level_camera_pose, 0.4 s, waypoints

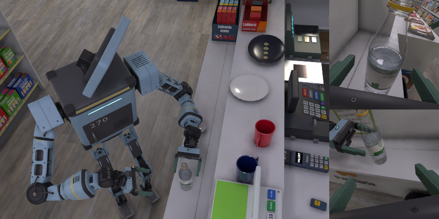R -211 1311 707, 84 53 13, 14 1 -99, 110. L -33 1362 780, -22 30 -93, -97 1 23, 104. Camera 1469, -8 75 66, 99 10 0
R447828427584553513514501401110 L492840445478530407403501523104

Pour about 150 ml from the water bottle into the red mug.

L490844438478530407403501523095
